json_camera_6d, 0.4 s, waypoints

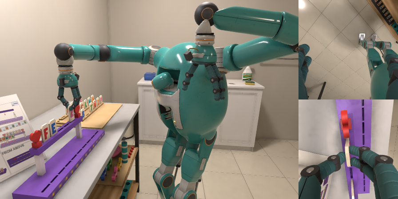R -348 29 932, 1 96 29, 98 5 -19, 2, tips 0 -10 145, 12 8 147, -12 9 146. L 172 -30 702, 0 96 27, -57 -23 79, 126, tips 0 75 145, 12 -74 147, -12 -74 147. Base. Camera 488, 0 -96 -27
{"right": {"position": [-0.348, 0.029, 0.932], "rotation": [0.194, -0.284, 0.939, 0.981, 0.048, -0.188], "gripper": 0.002, "thumb": [0.000, -0.010, 0.145], "index": [0.012, 0.008, 0.147], "middle": [-0.012, 0.009, 0.146]}, "left": {"position": [0.172, -0.030, 0.702], "rotation": [-0.823, 0.153, -0.548, -0.569, -0.227, 0.791], "gripper": 0.126, "thumb": [0.000, 0.075, 0.145], "index": [0.012, -0.074, 0.147], "middle": [-0.012, -0.074, 0.147]}, "base": [0.000, 0.000, 0.000]}

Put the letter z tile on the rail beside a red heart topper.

{"right": {"position": [-0.348, 0.039, 0.935], "rotation": [0.193, -0.283, 0.939, 0.981, 0.048, -0.187], "gripper": 0.000, "thumb": [0.000, -0.004, 0.143], "index": [0.012, 0.000, 0.144], "middle": [-0.012, 0.004, 0.144]}, "left": {"position": [0.172, -0.030, 0.702], "rotation": [-0.823, 0.152, -0.548, -0.569, -0.227, 0.791], "gripper": 0.126, "thumb": [0.000, 0.075, 0.145], "index": [0.012, -0.074, 0.147], "middle": [-0.012, -0.074, 0.147]}, "base": [0.000, 0.000, 0.000]}
